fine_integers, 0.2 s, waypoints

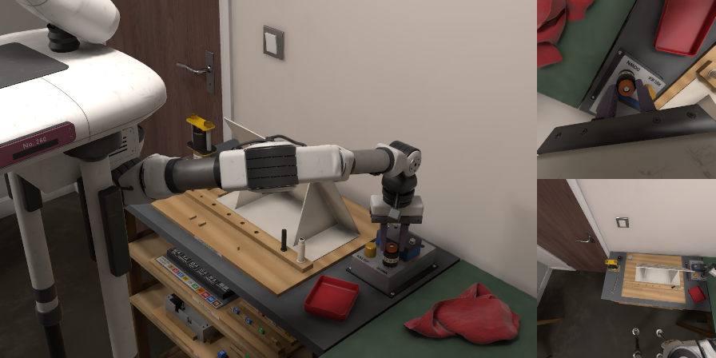R 708 -376 115, 0 0 -100, -68 73 0, 32. Base. Camera -409 -1055 1018, 63 60 -50, 69 -72 0
70818,-37578,11469,-11535,29210,18,3161,0,0,0

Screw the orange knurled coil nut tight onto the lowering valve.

70802,-37541,11453,-23055,21339,36,3161,9,-7,3
